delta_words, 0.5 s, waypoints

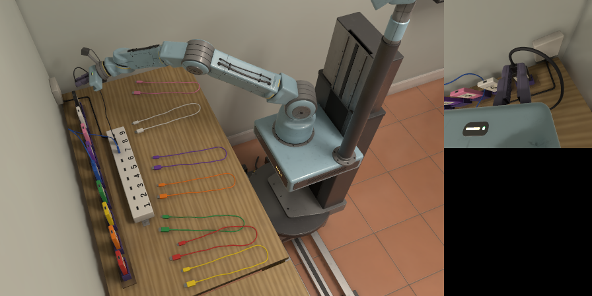R -533 1131 1152, -92 32 -23, -22 7 97, 11. Base. Camera 1303, 0 80 60, 100 0 0

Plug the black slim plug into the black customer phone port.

R left 19 down 18 near 9 tipaway 3 ccw 9 tipleft 1 close 11 B500500500
